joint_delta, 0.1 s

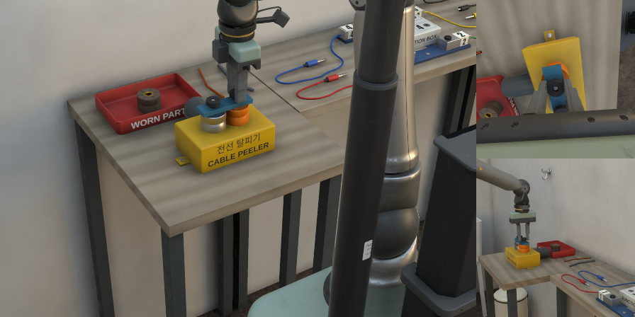R joints 17 6 21 109 -3 65 -78, 460 22 125, 0 0 -100, -99 11 0, 25. Torso joints 391. Camera -680 709 911, 70 -42 -58, -51 -86 1

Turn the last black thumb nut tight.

R479500479499502501769475
